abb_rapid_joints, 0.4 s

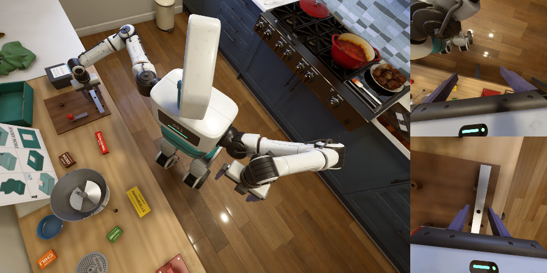R joints 91 127 -109 104 85 -72 -89, 139 -624 31, 1 0 -100, -92 39 0, 56. L joints 26 125 20 127 -34 103 -138, 212 307 389, 0 0 -100, 0 100 0, 128. Torso joints 347. Base. Camera 436 193 1089, -43 -11 -90, -55 82 16
T_ROB_R: MoveAbsJ [90.9,126.8,-109.0,104.2,85.0,-72.2,-88.7], vmax, fine, tool0;
T_ROB_R: g_MoveTo 56.2;
T_ROB_L: MoveAbsJ [25.5,125.1,20.2,126.7,-33.9,102.6,-138.3], vmax, fine, tool0;
T_ROB_L: g_MoveTo 128.0;
Set_torso [347.0];
Set_base [0.0,0.0,0.0];

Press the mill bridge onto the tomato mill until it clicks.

T_ROB_R: MoveAbsJ [91.0,126.7,-109.0,104.3,84.9,-72.4,-88.2], vmax, fine, tool0;
T_ROB_R: g_MoveTo 0.4;
Set_base [-0.1,0.0,0.0];
